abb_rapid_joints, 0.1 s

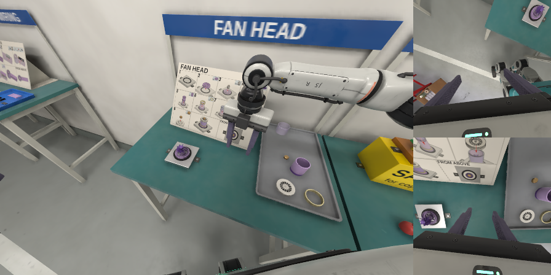R joints 95 43 -91 104 -86 91 -79, 451 -183 897, 0 0 -100, -64 -77 0, 62. L joints 9 122 17 117 131 -97 32, 304 357 1085, 0 0 -100, 0 -100 0, 128. Torso joints 300. Base. Head -10 45. Camera 150 -14 1271, 70 -12 -71, -17 -99 0
T_ROB_R: MoveAbsJ [95.5,43.0,-91.3,104.3,-85.6,91.2,-78.6], vmax, fine, tool0;
T_ROB_R: g_MoveTo 61.8;
T_ROB_L: MoveAbsJ [8.6,122.4,17.5,116.6,130.9,-96.5,31.7], vmax, fine, tool0;
T_ROB_L: g_MoveTo 128.0;
Set_torso [299.6];
Set_base [0.0,0.0,0.0];
Set_head [-9.9,45.0];

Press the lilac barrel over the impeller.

T_ROB_R: MoveAbsJ [95.3,52.4,-90.9,109.3,-85.8,92.3,-82.9], vmax, fine, tool0;
